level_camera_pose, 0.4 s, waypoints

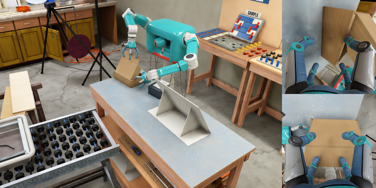R -84 837 1871, -9 99 -9, 2 10 100, 82, tips 0 -47 123, 47 0 123, 0 48 123, -46 0 123. L 7 1013 1793, -41 60 69, -90 -41 -17, 88, tips 0 53 123, 49 0 123, 0 -48 123, -49 0 123. Base. Camera 1067, 0 54 84, 100 0 0
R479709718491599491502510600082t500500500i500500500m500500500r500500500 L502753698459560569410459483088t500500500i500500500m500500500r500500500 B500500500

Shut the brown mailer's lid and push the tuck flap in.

R479709718491599491503509600082m500501500r497500500 L501755700452562562412462471072t500492501
